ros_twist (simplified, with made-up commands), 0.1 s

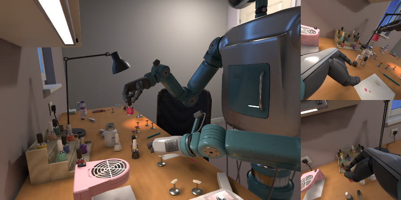R 568 -142 223, 37 72 -59, 88 -47 -2, 3, tips 15 33 124, 16 59 125, 7 45 63. L 492 -8 69, -9 -88 -47, -99 10 1, 29, tips 15 -16 124, 16 -77 126, 6 -43 74. Camera 668 566 339, -25 -95 -17, -96 26 -5

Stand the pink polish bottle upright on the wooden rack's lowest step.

right_twist: {linear: {x: 0.181, y: -0.140, z: -0.046}, angular: {x: 0.01, y: 0.01, z: -0.25}}
right_gripper: {position: 0.000}
right_thumb: {thumb_x: 0.000, thumb_y: 0.000, thumb_z: 0.000}
right_index: {index_x: 0.000, index_y: 0.000, index_z: 0.000}
right_middle: {middle_x: 0.000, middle_y: 0.000, middle_z: 0.000}
left_twist: {linear: {x: 0.146, y: -0.067, z: -0.037}, angular: {x: -0.02, y: 0.02, z: -0.12}}
left_gripper: {position: 0.030}
left_thumb: {thumb_x: 0.000, thumb_y: 0.000, thumb_z: 0.000}
left_index: {index_x: 0.000, index_y: 0.000, index_z: 0.000}
left_middle: {middle_x: 0.000, middle_y: 0.000, middle_z: 0.000}
